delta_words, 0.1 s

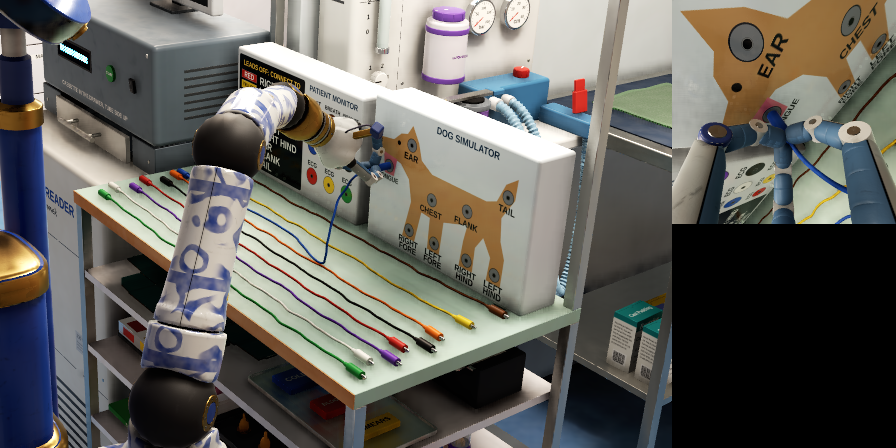R 105 691 1826, 65 58 49, -46 82 -35, 2, tips 0 -6 131, 9 5 133, -9 4 133. Base. Camera 842, 2 40 92, 100 -5 0

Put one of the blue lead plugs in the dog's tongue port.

R right 0 open 1t500494502i501501498m500501498 B500500500
